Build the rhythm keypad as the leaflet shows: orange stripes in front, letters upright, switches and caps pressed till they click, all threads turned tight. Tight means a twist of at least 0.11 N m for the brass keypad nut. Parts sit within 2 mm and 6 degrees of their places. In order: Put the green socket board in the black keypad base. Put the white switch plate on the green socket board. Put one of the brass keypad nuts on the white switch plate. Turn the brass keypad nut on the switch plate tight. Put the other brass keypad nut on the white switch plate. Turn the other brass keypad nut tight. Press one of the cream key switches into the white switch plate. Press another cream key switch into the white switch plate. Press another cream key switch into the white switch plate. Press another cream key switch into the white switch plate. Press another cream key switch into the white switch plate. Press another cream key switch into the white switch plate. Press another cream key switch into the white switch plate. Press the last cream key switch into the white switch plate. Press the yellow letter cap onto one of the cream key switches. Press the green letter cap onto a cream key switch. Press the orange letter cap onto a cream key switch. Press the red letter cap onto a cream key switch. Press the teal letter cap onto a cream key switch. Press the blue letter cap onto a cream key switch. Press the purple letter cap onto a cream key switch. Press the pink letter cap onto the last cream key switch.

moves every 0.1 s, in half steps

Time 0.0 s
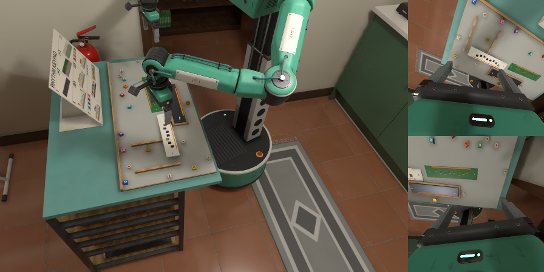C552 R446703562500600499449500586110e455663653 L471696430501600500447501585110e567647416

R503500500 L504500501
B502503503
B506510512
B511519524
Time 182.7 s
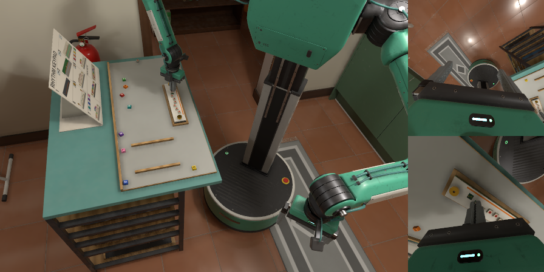C552 R473756525499600500587501450002e450616557 L576696322501600500412501548110e667646356

hold
hold
R504500508501500498500
R504502508502500497500
R504504505
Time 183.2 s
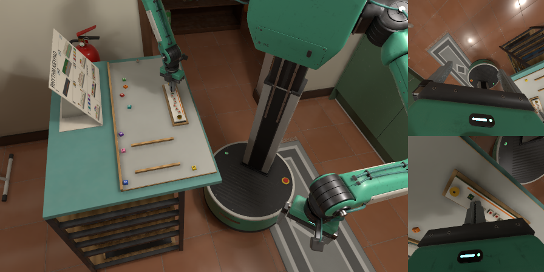C552 R473757525500600501587500450002e450617557 L576696322501600500412501548110e667646356

R505504506
R505506506
R505508506500500500500
R504508505
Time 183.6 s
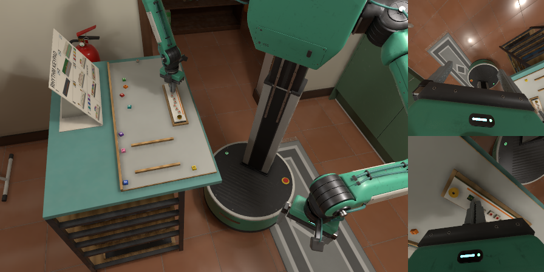C552 R473758525501600500587499450002e451618558 L576695322501600500412501548110e667646356

R504508505
R504512505
R505516504
hold
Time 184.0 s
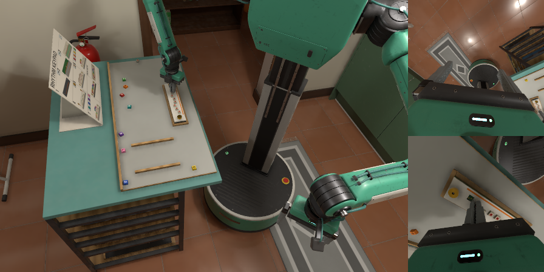C552 R473759525500600501587500450002e451619559 L576696322501600500412500548110e667646356

hold
R504508505
R504504505
R504500505
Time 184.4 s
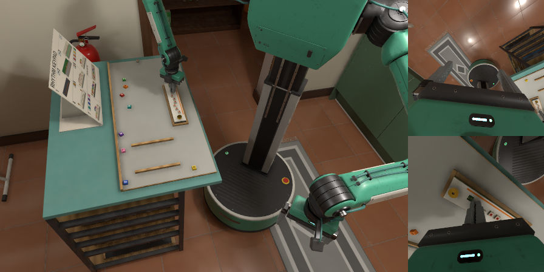C552 R473759525501600500587499450002e451619558 L576696322501600500412501548110e667646356

R504496505
hold
hold
hold
hold
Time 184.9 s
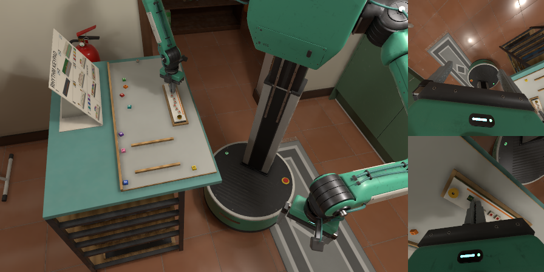C552 R473759525501600500587500450002e451619558 L576695322501600500412501548110e667646356

R506496505500500500510
R506498505500500500507
hold
R505496506
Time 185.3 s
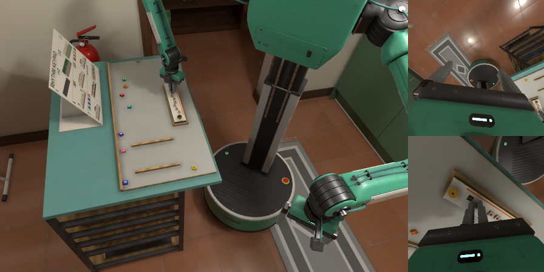C552 R473758525501600500587499450009e451619558 L576696322501600500412501548110e667646356

R503482510
R497470518502502501500
R476466545502508501500
R456468574502514501500
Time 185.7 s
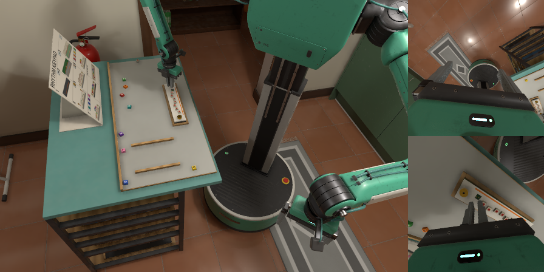C552 R468753531501600501585500447009e447611553 L576696322501600500412501548110e667646356

R442478589502516501500
R437490593502516501500
R450494582500514503500
R465494566500510503500
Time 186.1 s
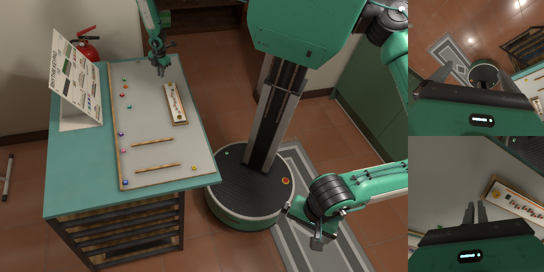C552 R455752547500600500578500438009e445603549 L576695322501600500412501548110e667646356

R469494557502508501500
R470496550500508500500
R477500540499506502500
R485500529499504502500
